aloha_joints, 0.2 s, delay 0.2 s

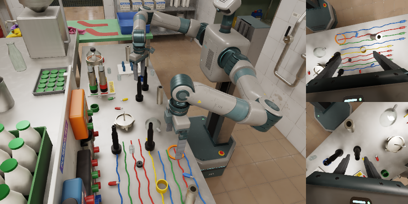R joints 104 14 -95 96 -76 87 -54, 571 17 188, 0 0 -100, 71 70 0, 56. L joints 104 76 -82 87 93 -112 13, 517 614 258, 0 0 -100, 0 100 0, 128. Torso joints 600. Base. Camera 717 1108 888, -17 -75 -64, -98 19 4
[1.821, 1.321, -1.433, 1.524, 1.617, -1.952, 0.219, 1.00, 1.823, 0.246, -1.657, 1.671, -1.334, 1.521, -0.943, 0.44, 0.600, 0.000, 0.000, 0.000]

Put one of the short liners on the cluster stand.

[1.820, 1.322, -1.433, 1.525, 1.617, -1.951, 0.220, 1.00, 1.729, 0.247, -1.722, 1.705, -1.436, 1.437, -0.915, 0.44, 0.600, 0.000, 0.000, 0.000]
